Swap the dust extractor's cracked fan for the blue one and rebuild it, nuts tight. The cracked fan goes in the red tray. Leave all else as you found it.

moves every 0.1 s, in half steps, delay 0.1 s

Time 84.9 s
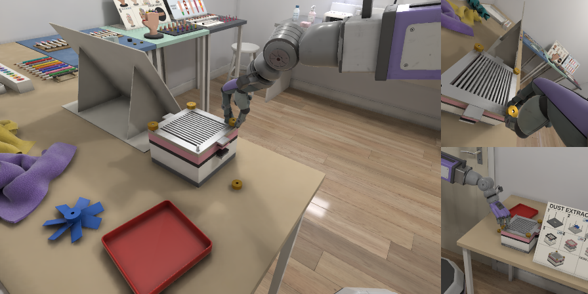C535 R511584400502600500432501573016t516532622i524562623m506564623r492528566l483531557e552528368

R504498502499406503500
R502498503499402503500t499520492m499490496r500501497
R502498503497398502500
R502498503497392502500
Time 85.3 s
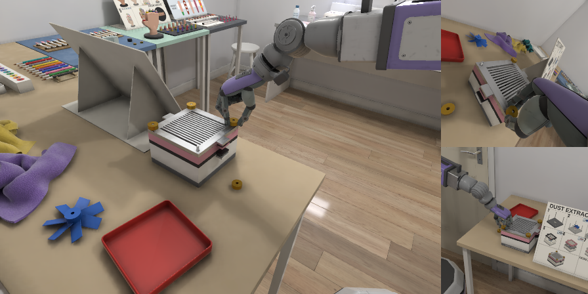C535 R512584400501600501401501512016t516532622i524562623m506564623r492529565l483531557e558528382

R500498504498390501500
R500498504498390501500
R499498503498388501500
R499498503497388499500
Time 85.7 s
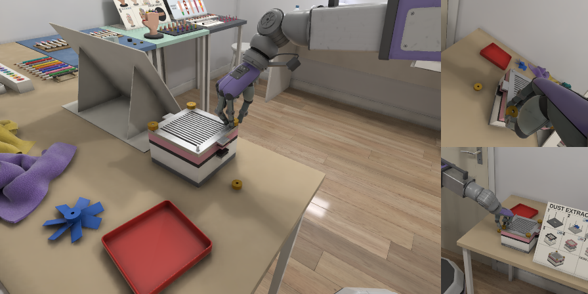C535 R512584400500600501423501437016t516532622i524562623m505564623r492529564l483531556e550528401

R499498503497388499500
R499498503497388499500t498520492
R498496501499390498500
R498496501499404498500
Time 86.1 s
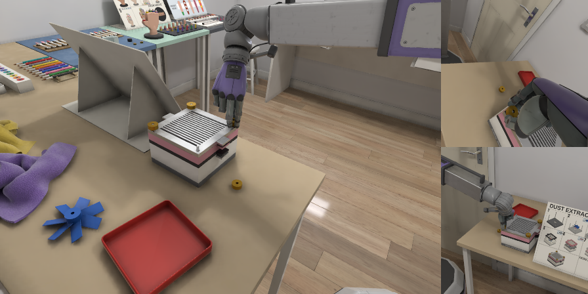C535 R512583400499600501493501400016t516532622i524562623m505564623r492529564l483531556e532529411

R498496501499444498500
hold
hold
R500496500500504500500t498518493i498490497
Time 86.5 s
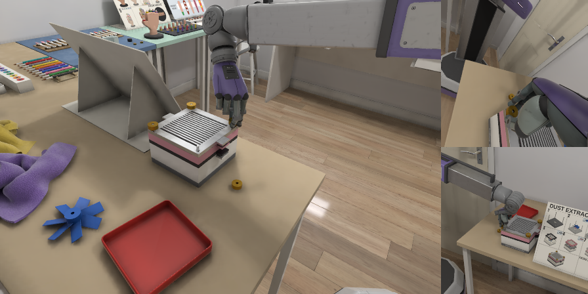C535 R512583400500600500528500404016t515532622i524562623m505564623r492529564l483531556e520529411

R499494498500514500500t499508497i499496499m500496498r500500499
R499496498500550500500t501500500i500501500m500501500r500500501l500500501
R500496500500588500500t500499500r499500500l499500500
R500496500500606500500m500501500r500500499l501500500
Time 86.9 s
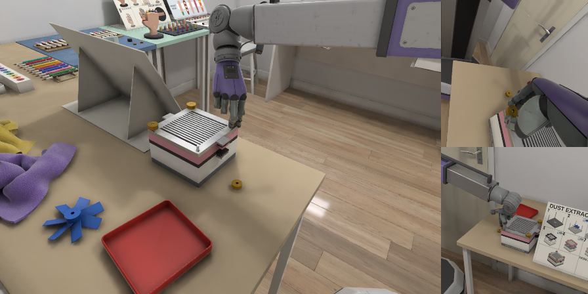C535 R512583400500600500503500400019t516530622i524563623m505566623r492529565l483531557e524529412

R502496499501610502500t500500499i499500500m500501500r500500499l501500500
R502496499501610502500t500499500i500501500m500502500l501500500
R503496501499610503500t501495500i500505500m500505500r500500502l500500502
R503498501499610503500t501495500i500506500r500500503l499500505
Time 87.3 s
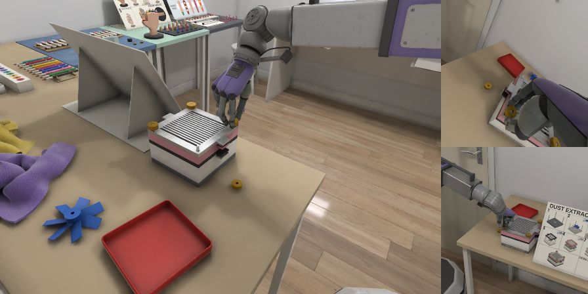C535 R511583400501600500431501428023t515528622i524565623m505567623r492529565l483531556e543528407

R504498500501610502500m501503500r499501509l499501510
R503498498503610501500t500499500l500501507
R502498499503610501500l500501503
R502498499504602502500r500501503l500500505
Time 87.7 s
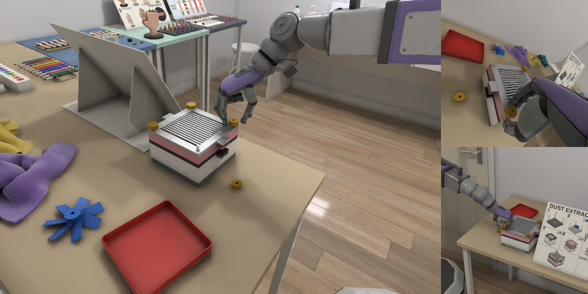C535 R512583400501600499400501500032t515524622i524571623m506571623r492530573l482531565e557528391

R502498499504598502500r500501503l500500505
R501498497503596501500r500501503
R499498498502596499500r500501502l500501502
R500498500503596498500l500501502
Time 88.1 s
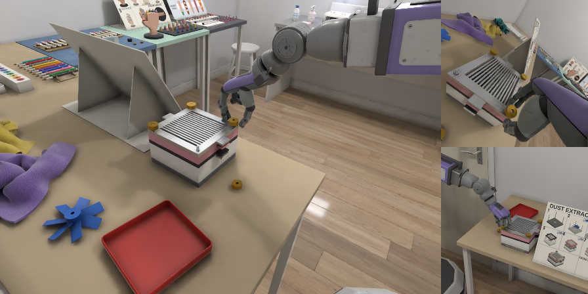C535 R512583400500600498425501566032t516524622i524571623m506571623r492531577l482531569e557527374

R501498502503602498500
R501498502503608498500
R499498503503610498500
R499498503503608498500
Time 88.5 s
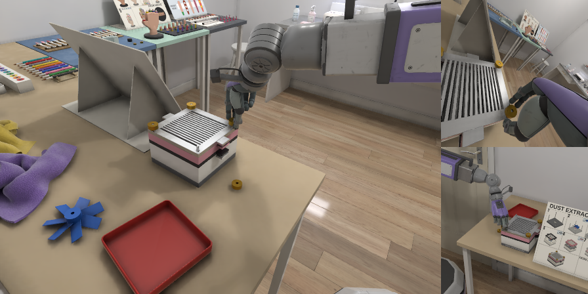C535 R512583400499600499491501600032t516524622i524571623m506571623r492531578l482532570e543527364

R501498502502610496500
R501498502501610497500
R500498500501610497500
R502500499498610497500
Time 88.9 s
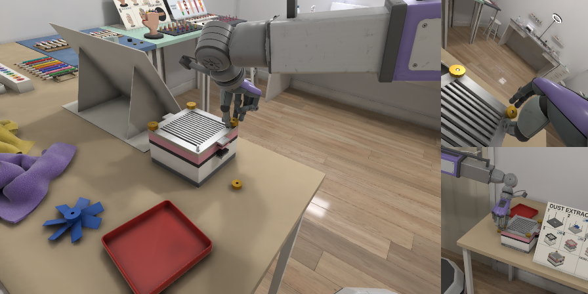C535 R511583400498600501573501568032t516524622i524571623m506571623r492531578l482532570e517528369

R501500502498608497500
R501498502498590497500
R501496502498548497500
hold
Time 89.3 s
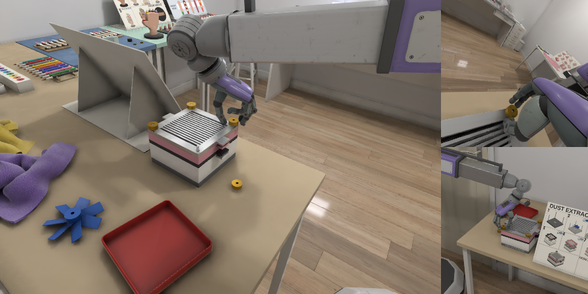C535 R511583400500600501599500515032t516524622i524571623m506571623r492531578l482532570e507529381

hold
hold
Rt499503500i500496500m500497500
Rt499505500i500495500m500495500
Rt500505500i500494500m500495500
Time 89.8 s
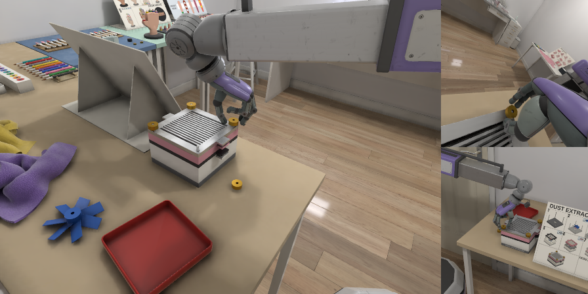C535 R511583400500600500599500514027t515526622i524568623m506568623r492531578l482532570e507529382

Rt500505500i500494500m500495500
Rt500505500i500494499m500495500
Rt500499500i500497500m500495500
Rt501505499m500498499
Rt501513495i499494499m499495497r500499497l501500498
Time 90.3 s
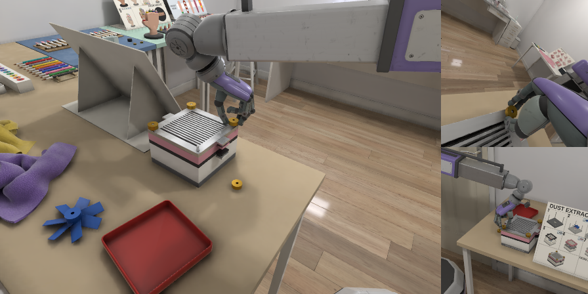C535 R511583400501600500599499514021t515528623i524563623m507564624r492531578l482532570e507529382

Rt502520493i498491498m499492496r500499496l502499496
Ri498491498r500499496
R503498501501480502500t502519493i498489497m500490496r500499496l502499496
R503498501501438502500t502519493r500499496l501499496
R504498500500406500500r500499496l501499496
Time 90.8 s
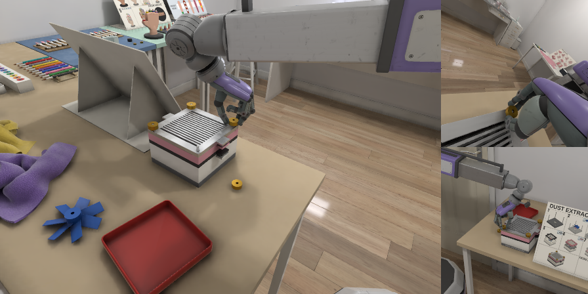C535 R511583400500600500598500520018t515531622i524563623m506564623r492530574l483531566e507529380

R503498498500392500500t502521492m500489496r500499496l501499496
R502498499500388500500r500499496l501500497
R503498501500388500500m499490496r500499496
R503498501501390502500r500499496l500501498
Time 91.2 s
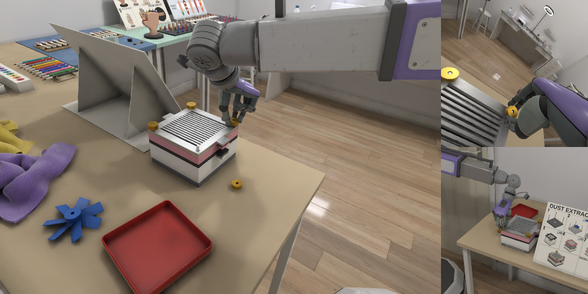C535 R511583400500600499559500581017t516530622i524562623m507563623r492529570l484530561e521528367

R504498500501388502500
R504498500501390502500r500500496l500501498
R504498500499390503500
R503498501499392503500
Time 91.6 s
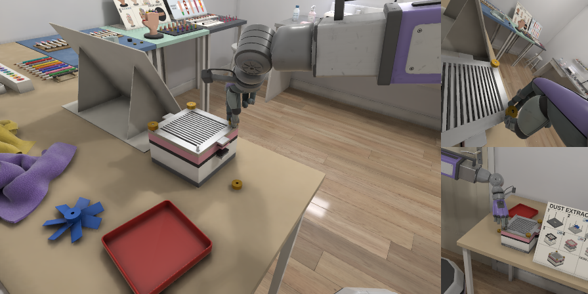C535 R511583400501600500482501598017t516530622i524562623m506563623r492528566l483531558e542528363

R504498502499400503500t500521492i498489497r499500497
R504498502499406503500
R504498502499406503500
R504498502499406503500
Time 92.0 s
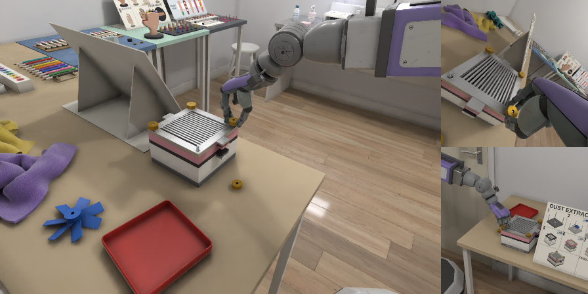C535 R511583400502600500420501560017t515531622i524562623m505563623r492528564l483531557e556527373

R502498503499402503500
R502498503497394502500
R501498502497390502500
R499498503497390502500
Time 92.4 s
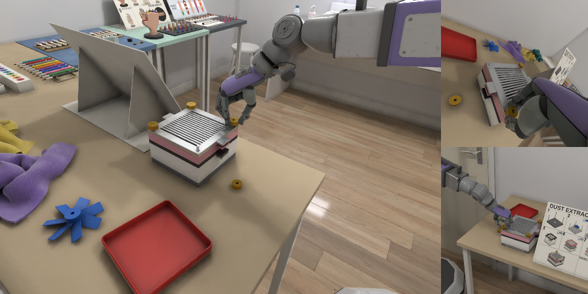C535 R512583400501600501402501482017t515531622i523562623m505563623r492528564l483531557e555528394

R499498503498388501500
R499498503497388499500
R499498503497388499500
R499498503497388499500
